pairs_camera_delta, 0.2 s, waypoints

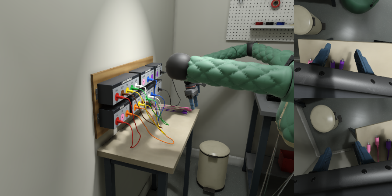R 370 -39 1572, 14 96 24, -37 28 -89, 60. L 313 54 1413, 22 96 15, -51 25 -82, 60. Base. Camera 1321, 1 -95 -30

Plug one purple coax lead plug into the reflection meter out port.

R: position x=-13 y=+9 z=+8 rotation rx=-1.2 ry=+0.2 rz=-2.4 | L: position x=-46 y=+6 z=+20 rotation rx=-2.1 ry=+1.4 rz=-3.8 | base forward=+0 left=+0 turn_left=+0.0
